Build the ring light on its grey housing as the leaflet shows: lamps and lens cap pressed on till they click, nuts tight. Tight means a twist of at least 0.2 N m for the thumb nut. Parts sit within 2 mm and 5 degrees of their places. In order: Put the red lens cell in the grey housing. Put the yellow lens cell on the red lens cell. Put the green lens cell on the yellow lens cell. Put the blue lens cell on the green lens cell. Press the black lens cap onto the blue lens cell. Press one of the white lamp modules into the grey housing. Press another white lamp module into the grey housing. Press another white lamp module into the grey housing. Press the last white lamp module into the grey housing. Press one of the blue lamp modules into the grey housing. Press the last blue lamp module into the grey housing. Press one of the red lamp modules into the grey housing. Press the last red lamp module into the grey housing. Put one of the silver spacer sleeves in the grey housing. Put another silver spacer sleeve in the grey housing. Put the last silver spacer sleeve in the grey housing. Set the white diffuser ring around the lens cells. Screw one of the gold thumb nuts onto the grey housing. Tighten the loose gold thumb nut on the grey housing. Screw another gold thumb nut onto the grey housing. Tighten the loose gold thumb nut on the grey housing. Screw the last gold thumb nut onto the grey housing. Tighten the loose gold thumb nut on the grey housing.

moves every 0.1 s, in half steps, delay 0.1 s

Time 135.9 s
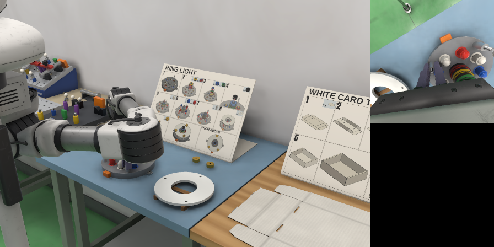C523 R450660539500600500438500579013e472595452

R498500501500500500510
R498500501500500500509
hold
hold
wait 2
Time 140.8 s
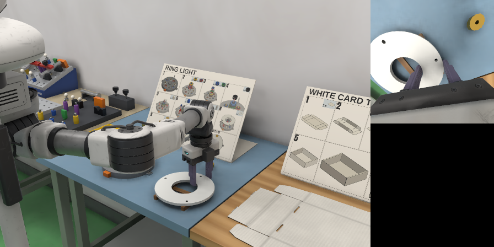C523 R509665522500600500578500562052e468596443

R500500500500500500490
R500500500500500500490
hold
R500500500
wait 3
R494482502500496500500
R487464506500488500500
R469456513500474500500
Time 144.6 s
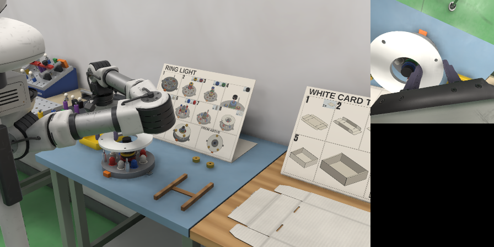C523 R431645560499600499400500508052e478591484

hold
hold
R500498500
hold
R503502500
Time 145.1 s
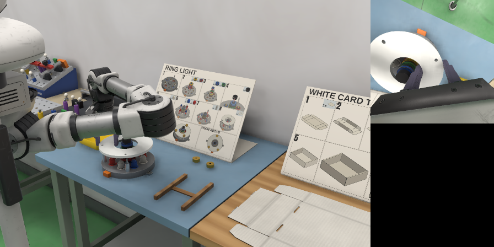C523 R431649560500600500400500508052e479593484

R505506503
R504510502
R501512502
R500514500
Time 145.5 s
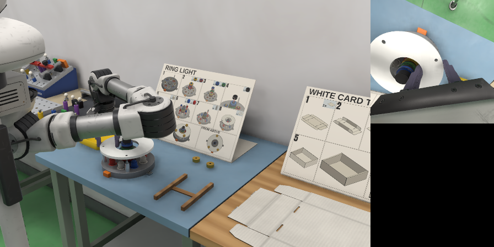C523 R432651561500600500400500508052e479594484

R500512500
R500508500
hold
hold
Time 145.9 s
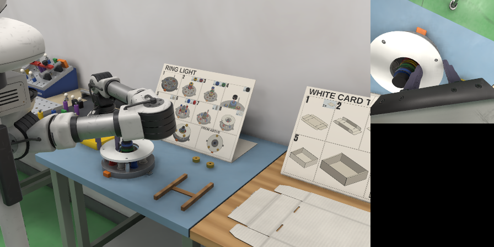C523 R432653561500600500400500508052e479595484

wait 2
R500498500502502499500
R500502500
R500508500
R500510500
R500508500
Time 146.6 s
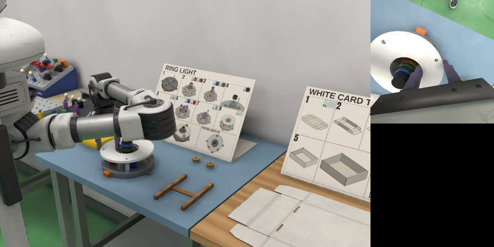C523 R432654561500600500400500509052e479595483

R500504500
hold
hold
R500500500500500500510
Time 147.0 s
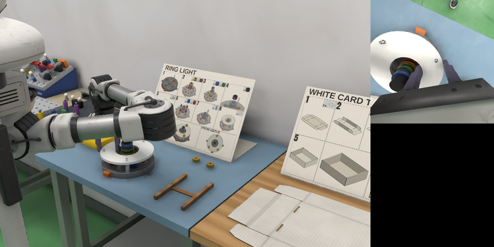C523 R432655561500600500400500509052e479596484

R500500500500500500505
hold
hold
hold
hold
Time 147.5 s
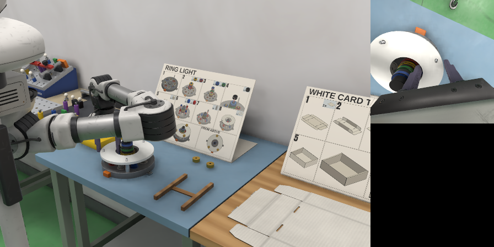C523 R432655561500600500400500509057e479596484

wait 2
R500480500
R499458498500500500488
R499428498
R507412499500502500500
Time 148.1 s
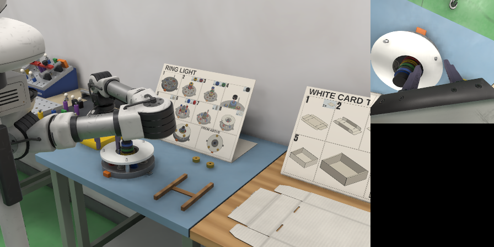C523 R431651561500600500400500509057e479594484

R533416501500510500500
R562438502500520500500
R589478503498530501500
R602514505498534501500
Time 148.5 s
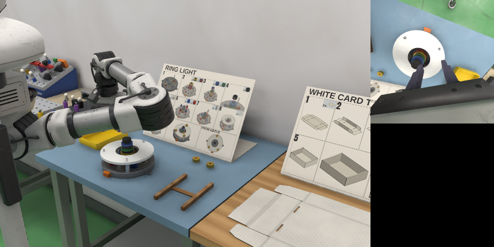C523 R438635561500600501401500516045e477587480

R606534504500536500500
R606538504500536500500
R606540504500536500500
R607540505499534498500
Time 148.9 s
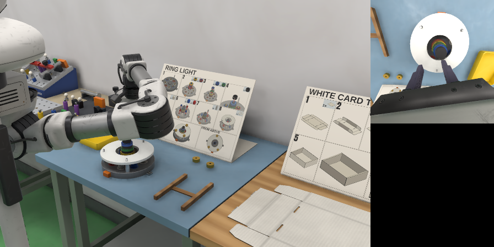C523 R459640561499600500408499540045e477590473

R606540507500534497500
R605540505502534499500
R605540505502536499500
R605540505500536500500
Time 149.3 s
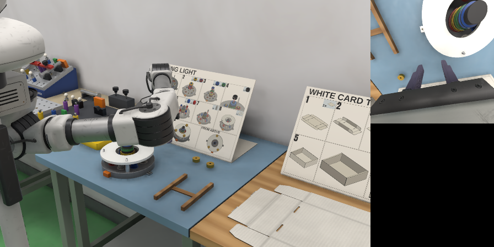C523 R481648562499600500421500561045e478594472

R600544506500534500500
R592550506502530499500
R564548504500522497500
R535540504500512497500
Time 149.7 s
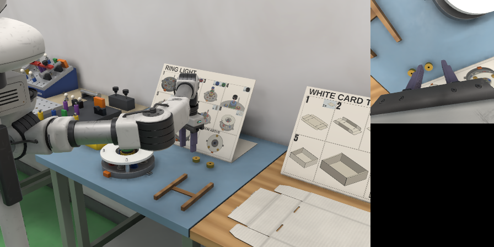C523 R502657562499600500438499579045e479599475

R514524504
hold
hold
R500500500500500500500
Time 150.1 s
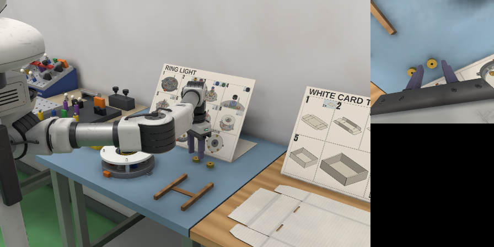C523 R507663563500600500442500582045e479602477

hold
R500508500
R499516498
R499522498
R500520500
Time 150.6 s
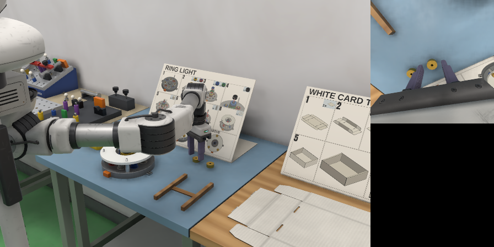C523 R507665563500600500442500582045e479602477

R500514500
R500508500
hold
hold
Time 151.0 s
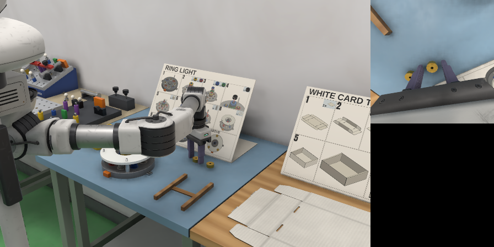C523 R507667562500600500442500582045e479604477

R500500500500500500460
R500500500500500500460
R500500500500500500460
hold
R500500500500500500462
hold
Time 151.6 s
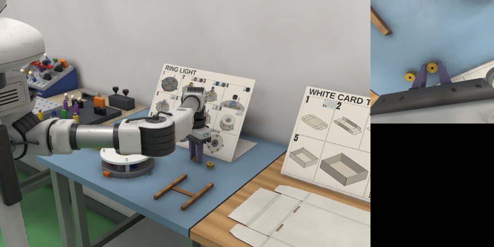C523 R507667562500600500442500582026e479604477

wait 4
R496482501500498500500
R484464503500492500500
R454448511500480500500
R423446518500468500500
